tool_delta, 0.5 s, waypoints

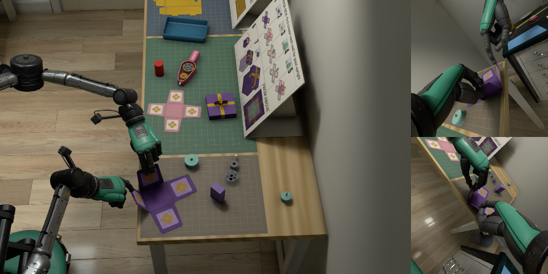R -247 1263 684, -8 100 -3, 90 9 43, 0, tips 33 78 95, 29 110 121, 5 40 64, -10 38 59, -22 38 55. L -158 1286 804, 19 91 -38, -40 42 82, 0, tips 15 -39 124, 23 -55 125, 7 -55 125, -10 -43 56, -22 -42 51. Base. Camera 2154, 1 81 58, 100 -1 0

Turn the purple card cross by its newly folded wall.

R514443560460496528500t500500501i500499500m500500499r500500500l500500500 L502499477500499497524t500512500i500488500m500488500r500502506l500501504 B500500500
